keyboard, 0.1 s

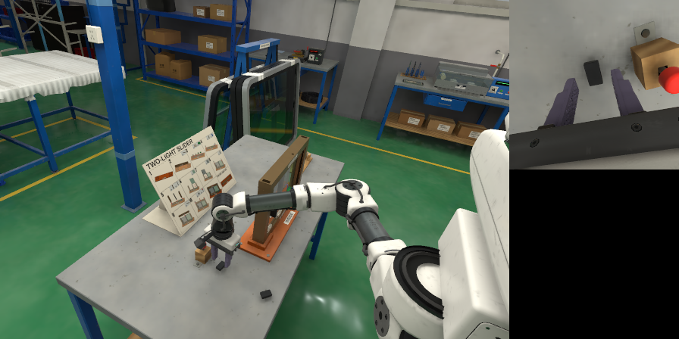R -44 760 647, 0 100 0, -85 0 53, 42. Base. Camera 804, 5 53 85, 100 -9 0

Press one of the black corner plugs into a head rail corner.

> f6
